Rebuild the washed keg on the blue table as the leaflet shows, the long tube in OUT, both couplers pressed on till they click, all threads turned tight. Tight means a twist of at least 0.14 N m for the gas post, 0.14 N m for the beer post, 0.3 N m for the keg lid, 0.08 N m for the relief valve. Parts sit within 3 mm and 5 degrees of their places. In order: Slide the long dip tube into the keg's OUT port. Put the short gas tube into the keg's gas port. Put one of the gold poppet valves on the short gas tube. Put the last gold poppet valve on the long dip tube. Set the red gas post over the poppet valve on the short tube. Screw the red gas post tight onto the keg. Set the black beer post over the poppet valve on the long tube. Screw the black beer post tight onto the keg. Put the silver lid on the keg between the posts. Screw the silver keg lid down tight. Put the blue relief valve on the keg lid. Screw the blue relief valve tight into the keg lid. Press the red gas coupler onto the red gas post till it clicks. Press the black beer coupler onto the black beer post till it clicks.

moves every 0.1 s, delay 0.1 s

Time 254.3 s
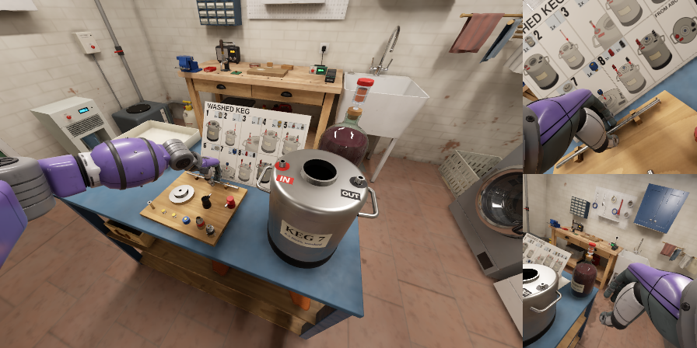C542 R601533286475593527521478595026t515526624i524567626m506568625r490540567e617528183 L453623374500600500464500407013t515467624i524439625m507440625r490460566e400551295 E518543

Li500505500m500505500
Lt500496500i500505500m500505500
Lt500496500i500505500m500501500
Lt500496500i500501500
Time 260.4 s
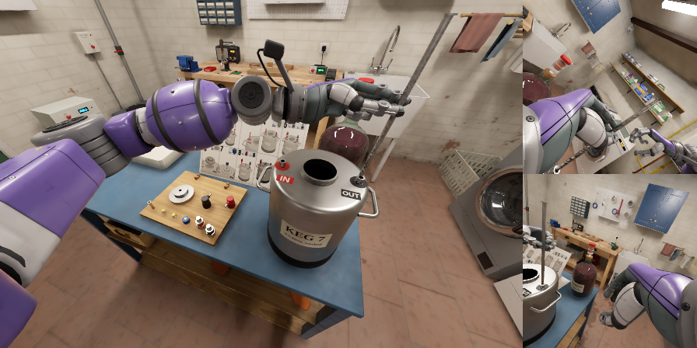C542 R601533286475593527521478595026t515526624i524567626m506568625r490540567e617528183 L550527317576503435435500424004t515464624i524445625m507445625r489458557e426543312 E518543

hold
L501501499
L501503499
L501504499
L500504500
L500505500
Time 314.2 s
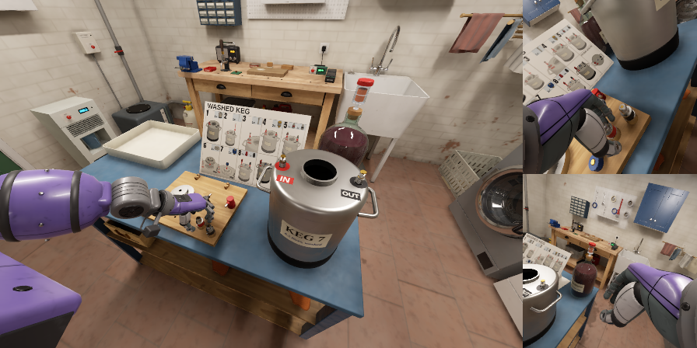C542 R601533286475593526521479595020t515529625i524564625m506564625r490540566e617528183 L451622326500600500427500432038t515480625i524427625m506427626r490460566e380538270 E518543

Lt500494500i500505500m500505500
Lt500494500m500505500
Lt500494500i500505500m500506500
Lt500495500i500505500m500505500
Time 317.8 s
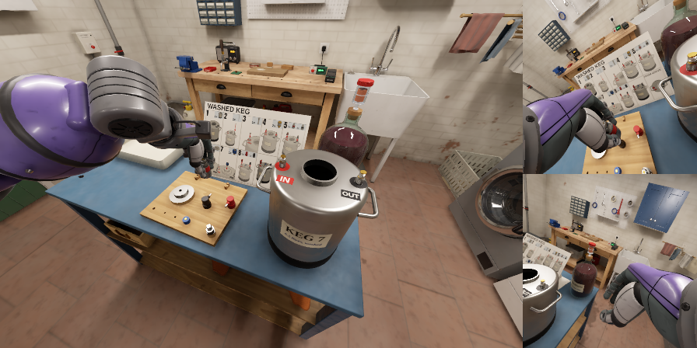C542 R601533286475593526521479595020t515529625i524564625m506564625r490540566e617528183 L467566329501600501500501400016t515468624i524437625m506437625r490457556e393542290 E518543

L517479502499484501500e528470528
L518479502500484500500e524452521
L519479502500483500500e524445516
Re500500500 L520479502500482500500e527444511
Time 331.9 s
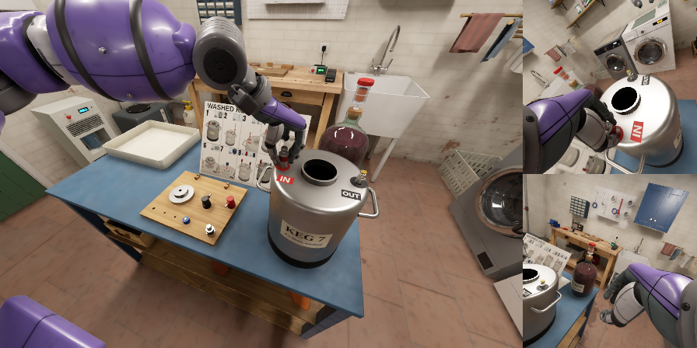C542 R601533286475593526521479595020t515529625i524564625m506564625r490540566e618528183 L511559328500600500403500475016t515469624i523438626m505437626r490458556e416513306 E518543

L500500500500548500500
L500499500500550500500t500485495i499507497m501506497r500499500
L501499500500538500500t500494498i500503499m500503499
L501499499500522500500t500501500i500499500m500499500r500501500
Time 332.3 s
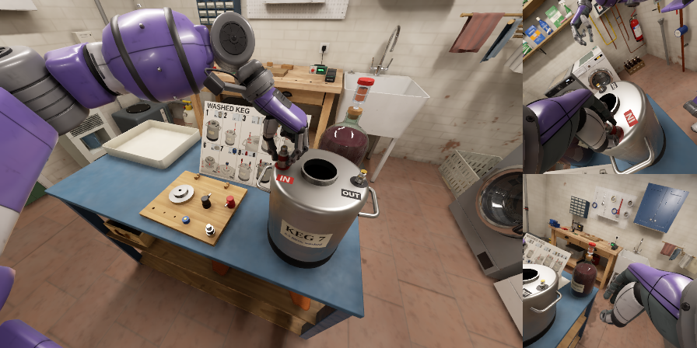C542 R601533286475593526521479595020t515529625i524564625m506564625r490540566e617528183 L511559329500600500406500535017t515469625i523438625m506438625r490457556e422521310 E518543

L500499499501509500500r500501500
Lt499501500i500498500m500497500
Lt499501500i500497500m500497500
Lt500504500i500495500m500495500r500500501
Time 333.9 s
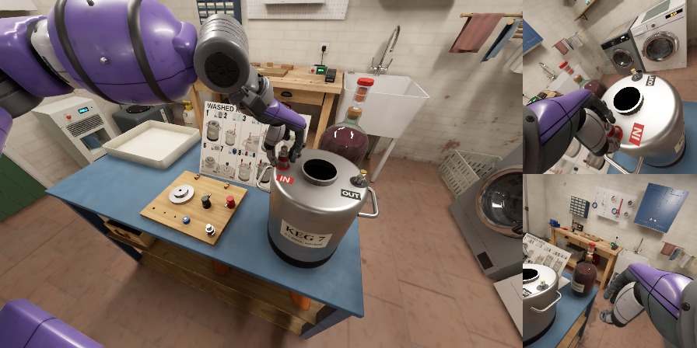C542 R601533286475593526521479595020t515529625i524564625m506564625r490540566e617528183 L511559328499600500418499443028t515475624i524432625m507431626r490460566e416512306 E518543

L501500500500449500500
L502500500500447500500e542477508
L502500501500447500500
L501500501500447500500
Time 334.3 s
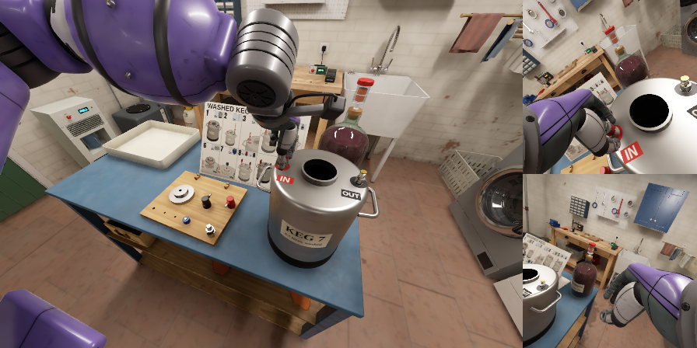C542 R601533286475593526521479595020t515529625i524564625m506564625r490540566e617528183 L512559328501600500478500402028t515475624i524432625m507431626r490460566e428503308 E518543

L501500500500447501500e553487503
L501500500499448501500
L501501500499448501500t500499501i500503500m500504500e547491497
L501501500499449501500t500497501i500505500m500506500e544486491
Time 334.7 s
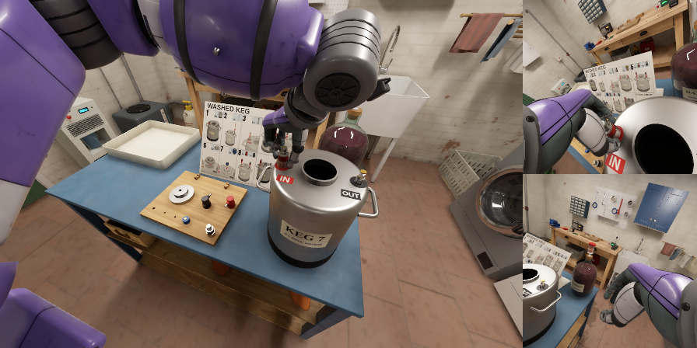C542 R601533286475593526521479595020t515529625i524564625m506564625r490540566e617528184 L512559328501600500553499415028t515475624i524432625m507431626r490460566e449498310 E518543

L501500500500452501500t500496501i500505500m500506500e539484487
L501500499500470500500t500494500i500501500m500501499
L501499499500489500500t500494500e508496496
L500500499t500494500
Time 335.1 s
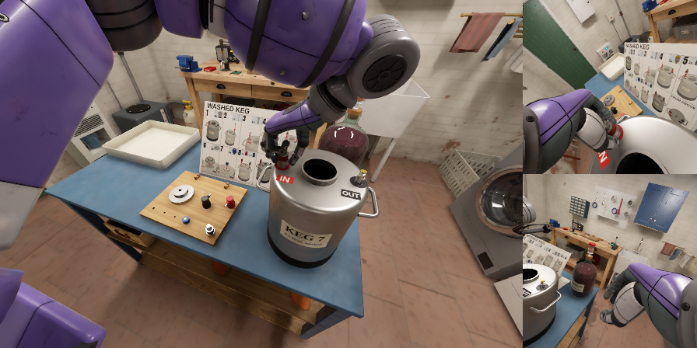C542 R601533286475593526521479595020t515529625i524564625m506564625r490540566e617528183 L512559328500600500591500458020t515469625i524434626m507433626r490460566e465492306 E518543

L500500499500504500500
L500500499500522500500t500493498i499505499m499505499
L500500499500541500500t501488495i499509497m499508497r500500497
L499500499500550500500t501484493i499512496m499510496
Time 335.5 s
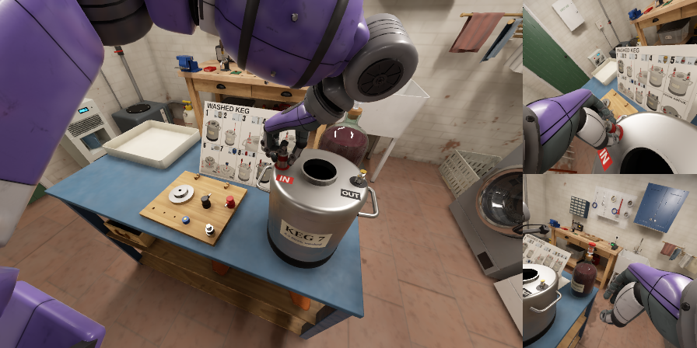C542 R601533286475593526521479595020t515529625i524564625m506564625r490540566e617528183 L512559328500600500573500432017t516467625i524435626m506434626r490460565e459491306 E518543

L500500499500552499500i499511497r500500497
L500499499500552499500m500508497r500500497e450512505
L500499500500551500500i498509498
L500499500500552500500t501484495r500500497
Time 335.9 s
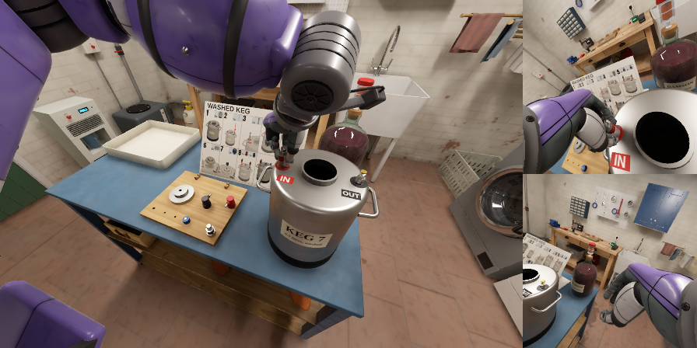C542 R601533286475593526521479595020t515529625i524564625m506564625r490540566e618528183 L512560328500600500513500401016t515466624i524436625m506435625r490460561e444493307 E518543

L500499499500551500500
L500499500500551500500r500499497
L500499500500551500500
L500499500500549499500
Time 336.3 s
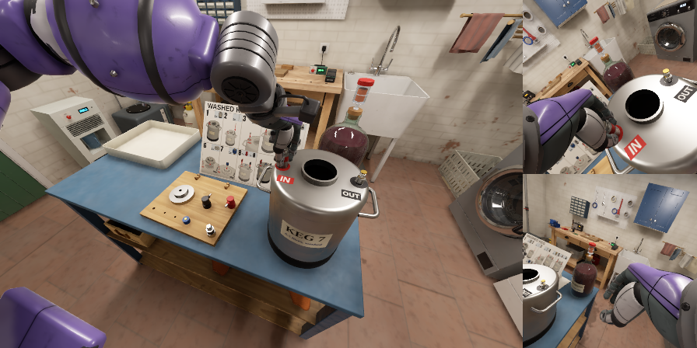C542 R601533286475593526521479595020t515529625i524564625m506564625r490540566e618528183 L511560328499600500433499426016t514467624i524437625m506435625r490459558e420506306 E518543

L500499500500546499500r500499499e483516497
L501499500500545500500e495518503
L501499500500544500500e504529510
L501499500500546500500r500499499
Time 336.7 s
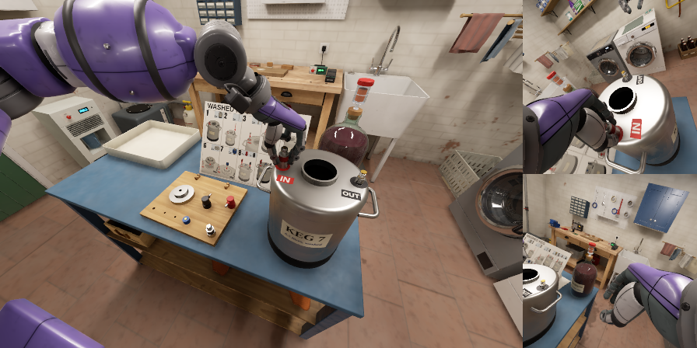C542 R601533286475593526521479595020t515529625i524564625m506564625r490540566e618528183 L511560328500600500403500476017t514468624i523437625m506436625r490458557e415512306 E518543

L501499500500550500500
L501499500500545500500t501490497i499504499m500503499
L501499499500528500500t500499500i500501500m500501500r500501501
L501499499500511500500t499501500i500499500m500499500
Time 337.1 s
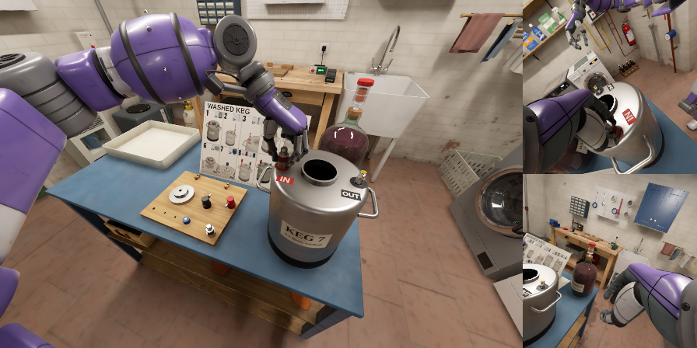C542 R601533286475593526521479595020t515529625i524564625m506564625r490540566e617528183 L511560329501600500409501542018t516469625i523437626m506436625r490457556e424523312 E518543

L501500499500500501500t499501500i500498500m500498500
L501501499501486501500t499501499i500497500m500497500
Re500501500 L500501499501466501500t499501499i500497500m500496500e478489489
L499500499500454501500t499504499i500497500m500496500r500501503
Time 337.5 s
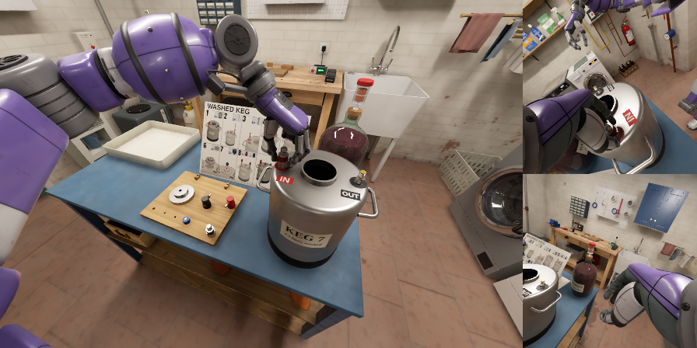C542 R601533286475593526521479595020t515529625i524564625m506564625r490540566e617528183 L512560329500600500404500529023t515472625i524434626m506434625r490458557e423523311 E518543

L499499498500453500500m500499500r500501505
L501500499500454499500t500502500r500501506e489480490
L501500499499454499500r500500505
L501500499499456499500r500500504
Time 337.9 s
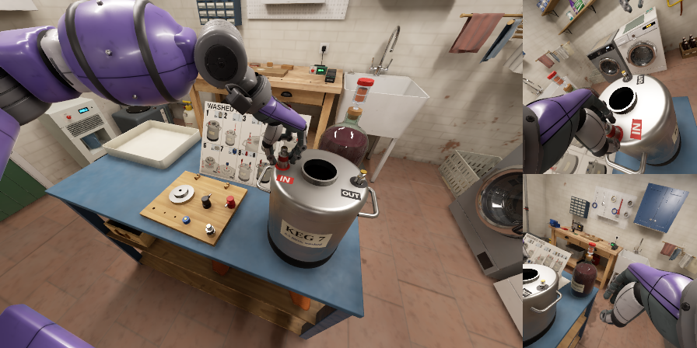C542 R601533286475593526521479595020t515529625i524564625m506564625r490540566e617528183 L511560328500600500408500461029t514475624i524432626m506432625r490460563e415515306 E518543

L501500499500453500500
L501500500500450500500e530480507
L502500501500448500500
L502499501500448500500e547480508
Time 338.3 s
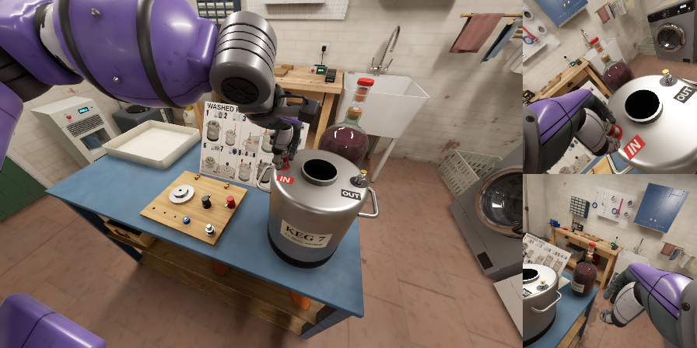C542 R601533286475593526521479595020t515529625i524564625m506564625r490540566e617528183 L512560328500600500466500406028t514475624i524432626m506432625r490460566e427505309 E518543

L501500500500448500500
L500500500500448501500e551485503
L500501500499448501500
L501501500499448501500t501498500i500503500m500501500e547487496
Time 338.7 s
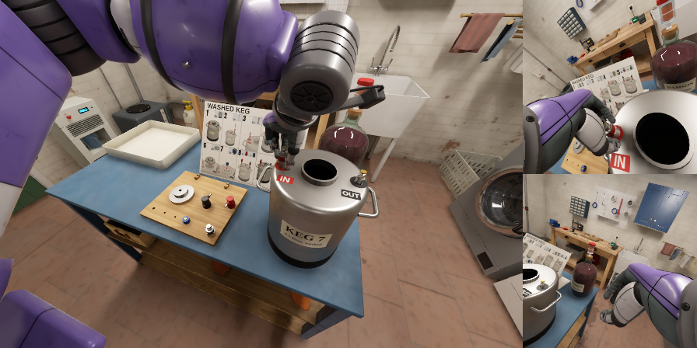C542 R601533286475593526521479595020t515529625i524564625m506564625r490540566e617528184 L512559328501600500541500409028t514475624i524432626m506432625r490459566e448499310 E518543

L501501500499448501500t501495500i500506500m500504500e546482490
L501499500500449501500i500506500e540488490
L501499500500466500500t500496500i500501499m500504500
L500500499500486500500t500496500m500499500
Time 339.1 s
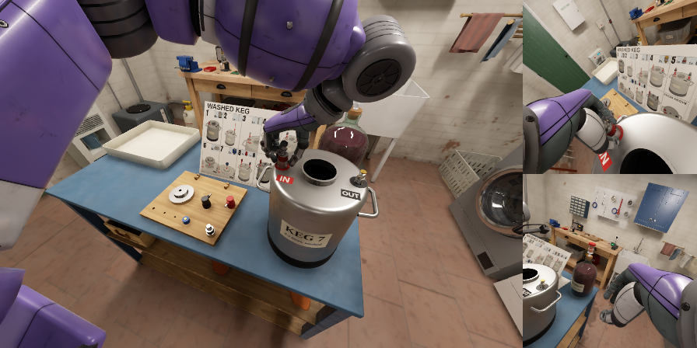C542 R601533286475593526521479595020t515529625i524564625m506564625r490540566e617528183 L512559329500600501589500455021t515470624i524435626m506434626r490460566e463494307 E518543

Lt500496500
L500500499499502500500t500501500m500501499
L501500499499518500500t500496499i499504500m500505499
L500501499500538500500t500490497i499508499m500508498r500500497e476493500
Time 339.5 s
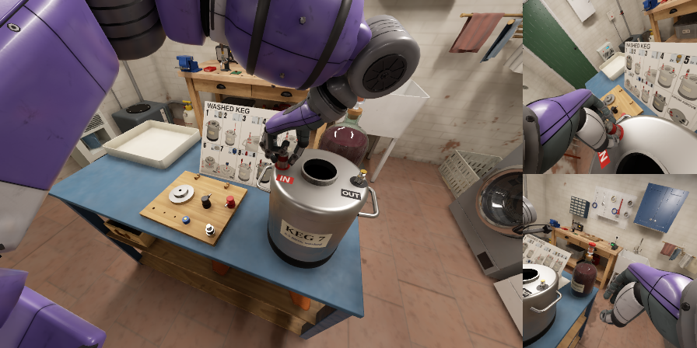C542 R601533286475593526521479595020t515529625i524564625m506564625r490540566e617528184 L512559329500600500589500454021t516469624i524434625m506433625r490460566e464495307 E518543

L500500499500549499500t501484495i499510498m500510497
L500500499500552499500m500508497r500500497
L500500499500551500500t501484495i498509497m500509497r500500497
L500499500500551500500
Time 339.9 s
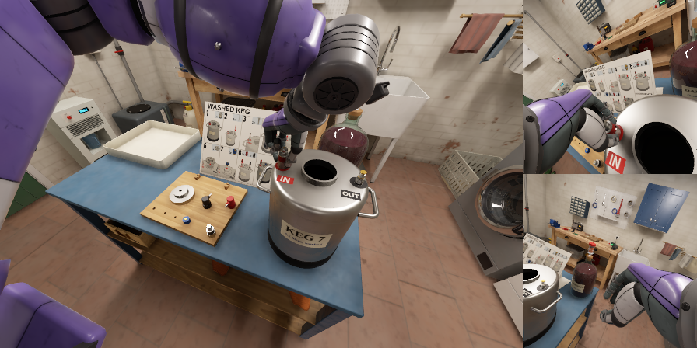C542 R601533286475593526521479595020t515529625i524564625m506564625r490540566e618528183 L512560328500600500536500407017t516467624i524436626m506436625r490459562e450494308 E518543

L501499500500552500500t501485495r500500497
L500499499500552499500r500499497e450519495
L500500499500551499500
L501499499500551500500e462520493
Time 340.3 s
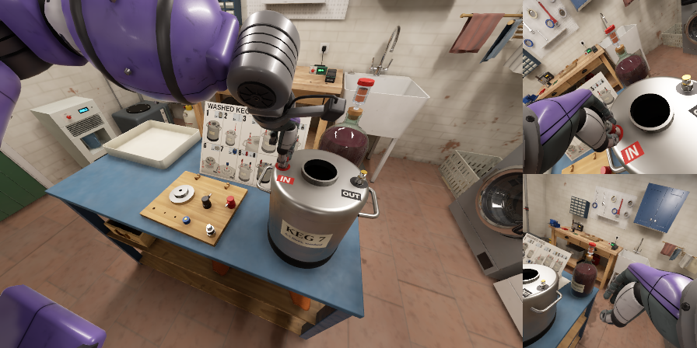C542 R601533286475593526521479595020t515529625i524564625m506564625r490540566e618528183 L512560328500600500460500408017t516467624i523436625m506436625r490459559e429500307 E518543

L501499499500549500500r500499498
L501499500500546499500
L501499500500546499500
L501499500500546500500e501530509
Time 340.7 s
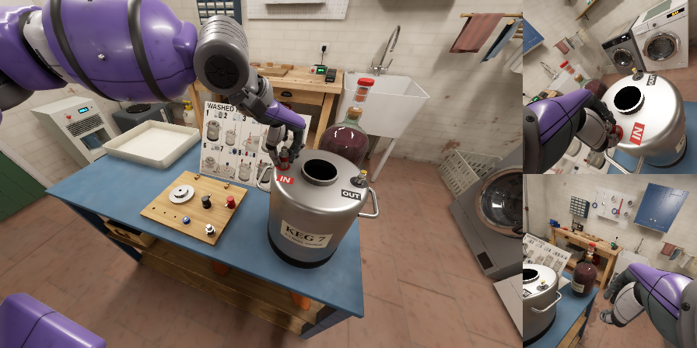C542 R601533286475593526521479595020t515529625i524564625m506564625r490540566e618528183 L511560328500600500409500458017t516468624i523437625m506437625r490458556e416509305 E518543

L501499500500546500500
L501499500499548500500
L501499499499546500500t500489497i500505499m500504498
L502499499500531500500t500497500i500501500m500501500
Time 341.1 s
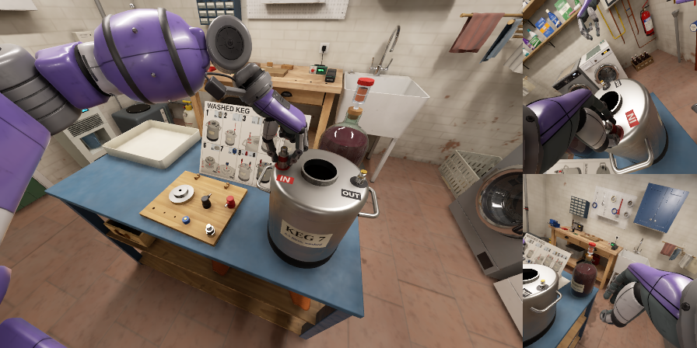C542 R601533286475593526521479595020t515529625i524564625m506564625r490540566e617528183 L511560329500600500405500532017t517468624i523436625m506437625r490458556e422521311 E518543

L501499498500517500500t499501500i500499500m500499500
Lt499501500i499498500m500498500
Lt499501499i500497500m500497500
Lt499501499i500497500m500497500
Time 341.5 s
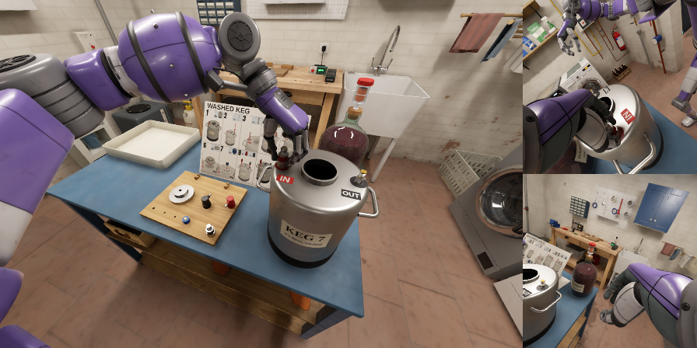C542 R601533286475593526521479595020t515529625i524564625m506564625r490540566e617528183 L511559329501600500411501546022t516471625i523434625m506435625r490458556e425523312 E518543

Lt500502499m500497500
hold
hold
L500501500500496500500t499502500r500501504
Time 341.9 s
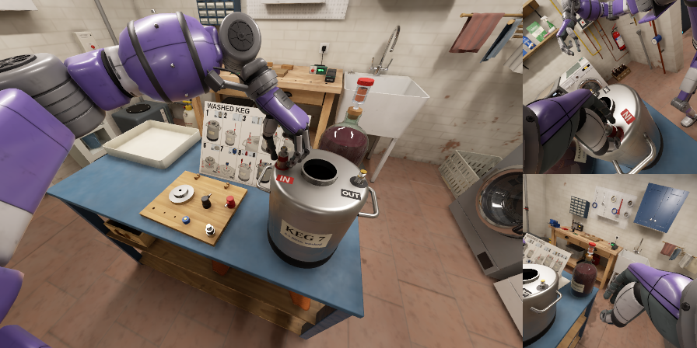C542 R601533286475593526521479595020t515529625i524564625m506564625r490540566e617528183 L511559328500600500411500546026t516473624i523433625m506432625r490458556e425523312 E518543

L500501500500487500500r500502506e491493496
L500500500500469501500i500499500r500502506
L500499499500455500500r500501505
L500500499500453499500r500500504
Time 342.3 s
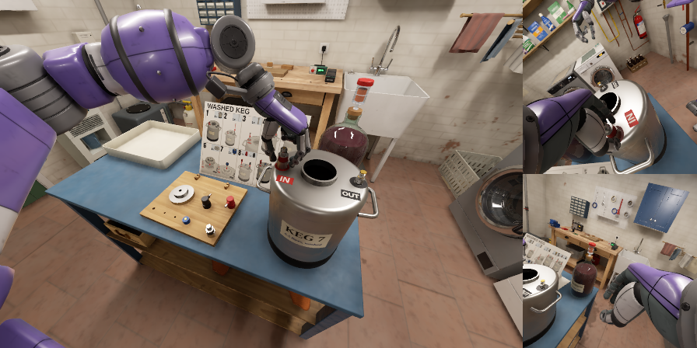C542 R601533286475593526521479595020t515529625i524564625m506564625r490540566e617528183 L511560329499600500401499515028t515475624i523432625m506432625r490460562e421520310 E518543

L500500499500454499500e487480489
L501500499499455499500
L501499499499456499500
L501500499500453500500
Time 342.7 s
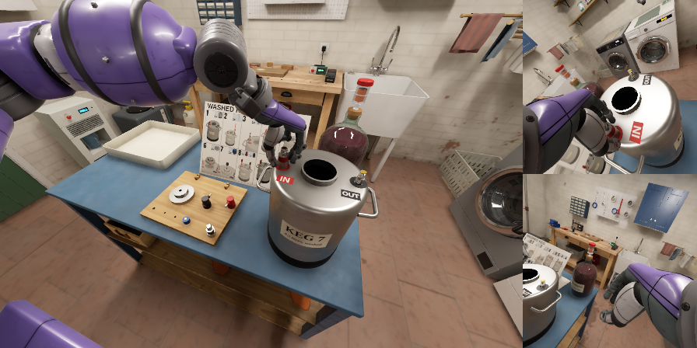C542 R601533286475593526521479595020t515529625i524564625m506564625r490540566e617528183 L511560328500600500418500442028t515475624i523432625m506432625r490460566e416511306 E518543

L501500500500450500500e528479506
L502499501500448500500
L501500501500448500500e546480508
L501500500500448500500
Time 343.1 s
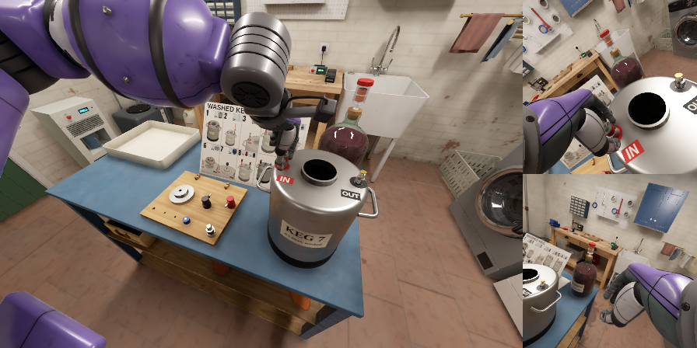C542 R601533286475593526521479595020t515529625i524564625m506564625r490540566e617528183 L512560328500600500481500402028t515475624i523432625m506432625r490460566e431503309 E518543

L501500500499448500500e552486504
L501500500499448501500
L501501500499448501500t500501501i500501500e549490498
L501501500499447501500t500496501i500505500m501505500e547484491
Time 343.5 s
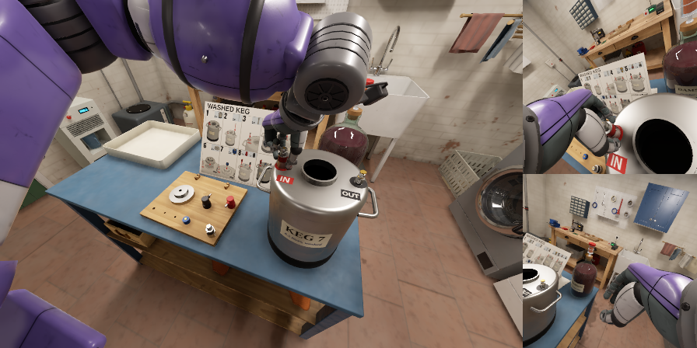C542 R601533286475593526521479595020t515529625i524564625m506564625r490540566e617528183 L512560328501600500546500411028t515475624i523432625m506432625r490460566e447499310 E518543

L500500501500448501500t500496500e542486489
L500499500500463501500t500494500i500505500m500505500
L501500499500483500500t500494500i500499500m500500499
hold
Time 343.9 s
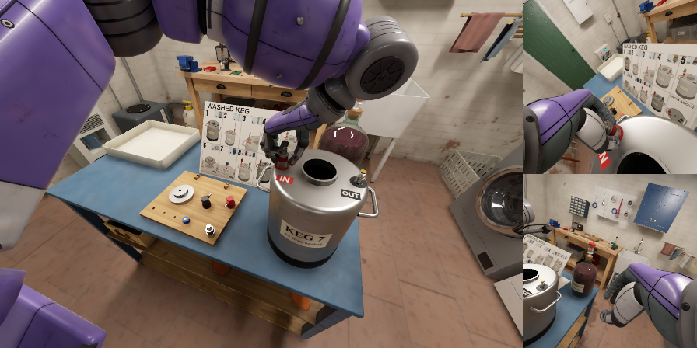C542 R601533286475593526521479595020t515529625i524564625m506564625r490540566e617528183 L512559329500600500590500457020t515469625i524435626m506434626r490460566e464494307 E518543

Lt500495499
L500500499500514500500i500506499m500505499
L500500500500534500500t500491497i499510498m499509498r500500498
L499500499500548500500t501485495i498513497m499511497r500500497
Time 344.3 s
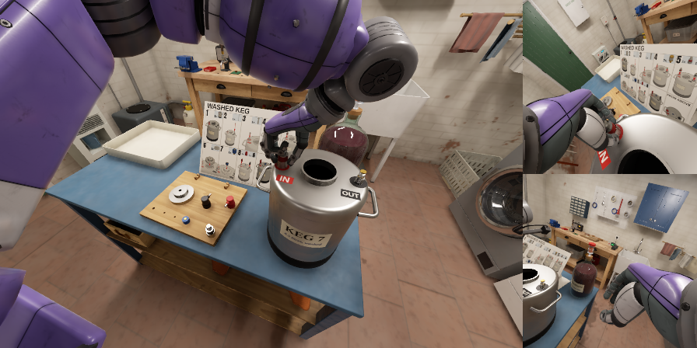C542 R601533286475593526521479595020t515529625i524564625m506564625r490540566e617528183 L512560328500600500583500445018t516467624i524435626m507434625r490460566e462494307 E518543

L500500499500552500500i498510497
L500499499500551500500t501484494r500500497
L500499499500552500500m500508497r500500497e450508500
L500500499500551499500
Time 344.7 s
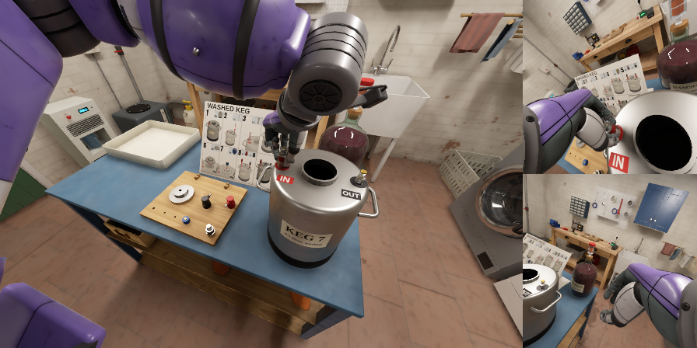C542 R601533286475593526521479595020t515529625i524564625m506564625r490540566e617528183 L512560328500600500521500402016t516467624i523436626m506436625r490460562e446494308 E518543

L500499499500551499500r500499497e450516495
L500499499500551500500
L500499499500552500500
L500499500500550500500t501484495r500499498
